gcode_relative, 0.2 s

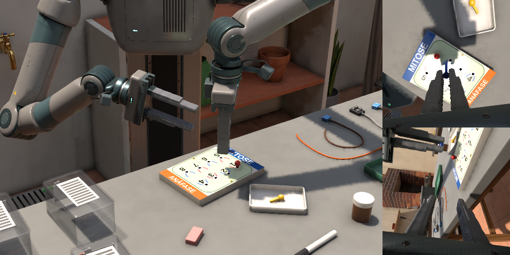R 414 95 869, 34 92 -19, -7 -18 -98, 44. L 571 172 881, -1 0 -100, 99 -13 -1, 12. Camera 1797 124 1607, -87 -2 -49, -3 100 1

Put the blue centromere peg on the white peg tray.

T2 G91 G1 X29.7 Y29.5 Z-2.3 A0.0 B0.0 C0.0 S0.0
